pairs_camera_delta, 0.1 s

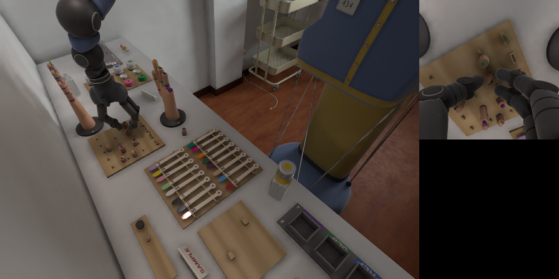R -304 -54 775, 8 67 74, 99 -14 2, 19, tips 0 -22 176, 15 20 178, -15 20 178. Base. Camera 1365, -5 -66 -75

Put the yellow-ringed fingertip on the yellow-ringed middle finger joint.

position x=+0 y=+9 z=+10 rotation rx=+0.4 ry=-0.3 rz=-0.2 grip=-1 thumb thumb_x=+0 thumb_y=+0 thumb_z=+0 index index_x=+0 index_y=+0 index_z=+0 middle middle_x=+0 middle_y=+0 middle_z=+0
